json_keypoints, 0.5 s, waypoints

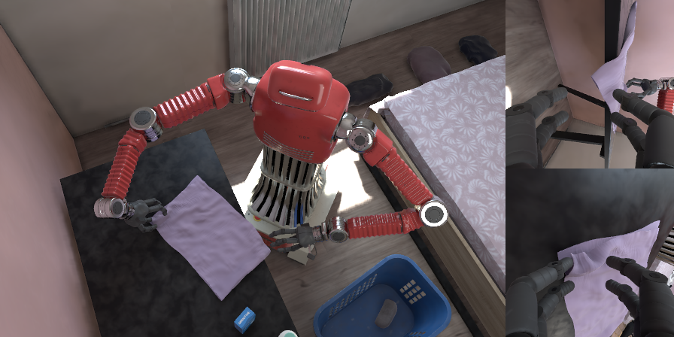R 572 -328 785, -40 34 -85, -82 28 50, 44, tips 18 -30 147, 18 30 147, -18 30 147, -18 -30 146. L 446 109 719, 48 -79 -38, 20 -32 93, 60, tips 18 38 147, 18 -38 147, -18 -38 147, -18 38 147. Camera 992 244 2355, -43 -19 -88, -43 90 2
{"right": {"points": [620.0, -369.3, 887.3, 597.7, -337.2, 769.5, 545.5, -319.6, 801.3], "thumb": [18.1, -29.7, 146.8], "index": [18.4, 29.9, 147.0], "middle": [-18.4, 29.9, 146.6], "ring": [-18.4, -30.1, 146.5]}, "left": {"points": [389.0, 204.1, 764.4, 454.2, 96.1, 755.9, 438.3, 121.7, 682.2], "thumb": [18.3, 37.8, 146.7], "index": [18.4, -37.7, 146.7], "middle": [-18.4, -38.0, 147.1], "ring": [-18.4, 37.9, 146.9]}}

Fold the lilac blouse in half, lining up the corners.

{"right": {"points": [622.6, -370.4, 885.6, 593.9, -336.1, 771.7, 554.6, -322.9, 795.7], "thumb": [18.1, -21.6, 146.8], "index": [18.4, 20.5, 147.0], "middle": [-18.4, 22.3, 146.5], "ring": [-18.4, -22.5, 146.4]}, "left": {"points": [388.9, 204.1, 764.4, 454.1, 96.1, 755.9, 438.2, 121.7, 682.2], "thumb": [18.3, 38.0, 146.8], "index": [18.4, -38.0, 146.7], "middle": [-18.4, -38.3, 147.1], "ring": [-18.4, 38.3, 146.9]}}
